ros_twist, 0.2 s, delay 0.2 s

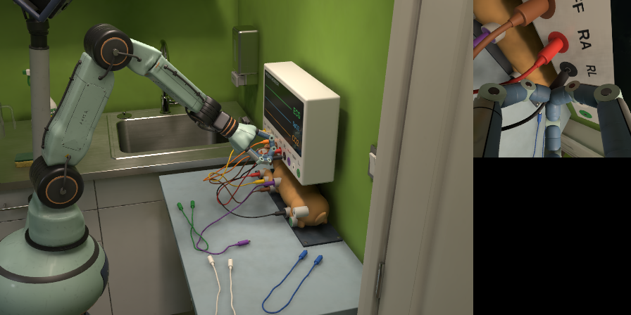R 594 69 202, 76 -18 -62, 27 -78 56, 1, tips 0 -10 133, 5 2 130, -8 6 133. Camera 130 -1302 887, 23 88 -43, 97 -25 -1

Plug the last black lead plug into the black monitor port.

twist: {linear: {x: 0.044, y: 0.003, z: 0.001}, angular: {x: 0.00, y: 0.00, z: 0.00}}
gripper: {position: 0.000}
thumb: {thumb_x: 0.000, thumb_y: 0.012, thumb_z: -0.008}
index: {index_x: -0.013, index_y: -0.005, index_z: -0.012}
middle: {middle_x: 0.012, middle_y: -0.007, middle_z: -0.012}
